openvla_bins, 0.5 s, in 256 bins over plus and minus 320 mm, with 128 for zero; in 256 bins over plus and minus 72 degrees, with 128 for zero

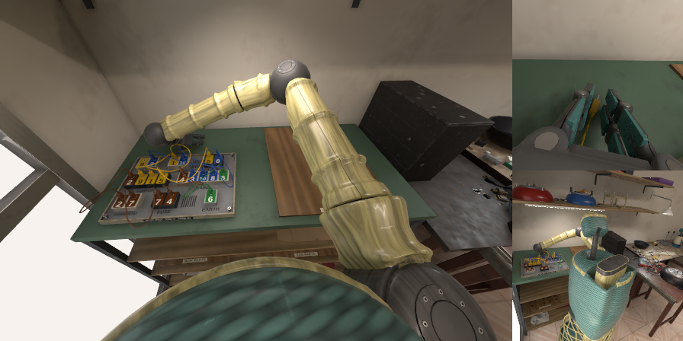R -281 -154 831, 31 -11 94, 92 27 -27, 22. Base. Head -22 46. Camera 527, 0 -69 -72

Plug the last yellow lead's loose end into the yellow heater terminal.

129 129 130 129 128 128 50 128 128 128 128 128
